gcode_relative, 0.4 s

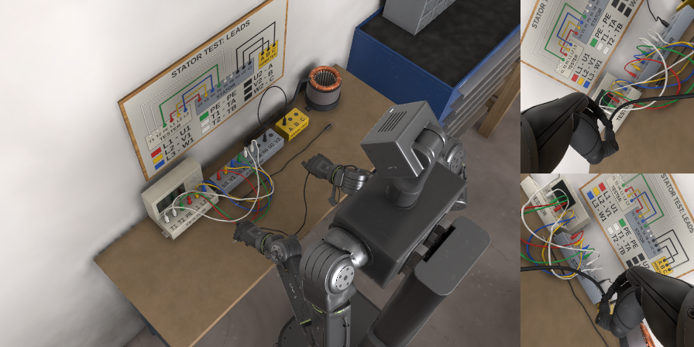R 391 -145 975, 43 -20 -88, 90 21 39, 2, tips 15 28 91, 15 48 92, 5 37 53, -9 36 47, -18 35 42. L 384 179 975, 40 23 -89, -92 13 -38, 2, tips 15 -28 91, 15 -48 92, 6 -38 53, -9 -36 47, -18 -35 43. Base. Camera -108 609 2383, 37 -38 -85, -72 -70 1

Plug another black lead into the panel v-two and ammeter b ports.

T1 G91 G1 X10.2 Y1.0 Z28.6 A9.1 B-3.5 C-2.3 S0.0
T1 M100 (thumb) -0.3 1.0 -0.5
T1 M100 (index) 0.0 -1.0 -0.6
T2 G91 G1 X16.2 Y-27.7 Z28.5 A-8.6 B-5.1 C-1.1 S0.0
